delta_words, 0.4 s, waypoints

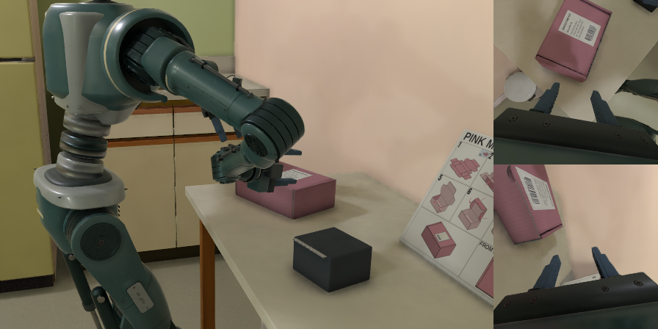R 117 380 1293, 76 17 63, 14 -98 10, 60. L -40 375 1593, 38 86 -34, -65 -1 -76, 60. Base. Camera 1320, 0 28 96, 100 -1 0

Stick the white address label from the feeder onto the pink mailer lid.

R right 13 up 14 near 23 L right 0 B500500500
